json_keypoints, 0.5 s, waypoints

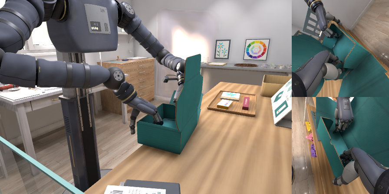R 422 -99 891, 1 -2 -100, 73 69 -1, 57, tips 12 0 124, 21 72 126, 4 73 125, -12 79 122, -25 78 109. L 493 93 890, 32 0 -95, -4 100 -1, 0, tips 18 -44 122, 21 -56 126, 4 -51 124, -12 -47 120, -28 -51 110. Base. Camera 755 -585 1195, -54 79 -29, 83 56 -2
{"right": {"points": [421.1, -96.1, 1010.7, 394.0, -125.4, 891.1, 450.1, -72.2, 890.4], "thumb": [11.5, 0.1, 124.1], "index": [21.1, 72.2, 125.5], "middle": [3.8, 72.6, 125.0], "ring": [-12.1, 79.0, 121.7], "little": [-25.3, 77.8, 108.9]}, "left": {"points": [454.0, 93.5, 1003.3, 492.3, 103.3, 889.5, 493.1, 83.3, 889.8], "thumb": [18.0, -44.0, 121.6], "index": [20.6, -56.2, 125.7], "middle": [3.7, -51.2, 123.9], "ring": [-12.1, -46.7, 120.4], "little": [-27.9, -50.7, 109.6]}, "base": [0.0, 0.0, 0.000]}

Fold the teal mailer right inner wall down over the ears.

{"right": {"points": [419.9, -106.6, 1008.7, 394.9, -135.3, 888.6, 443.6, -75.6, 888.9], "thumb": [11.4, 0.9, 123.8], "index": [21.2, 72.1, 125.6], "middle": [3.7, 72.5, 125.7], "ring": [-12.1, 78.8, 121.6], "little": [-28.0, 66.2, 108.8]}, "left": {"points": [454.9, 95.1, 986.4, 489.9, 106.8, 871.8, 490.6, 86.8, 871.7], "thumb": [20.6, -74.6, 102.8], "index": [19.3, -33.2, 114.6], "middle": [4.9, -41.5, 119.2], "ring": [-11.7, -44.2, 119.2], "little": [-27.8, -51.5, 109.6]}, "base": [-0.1, 0.0, 0.000]}
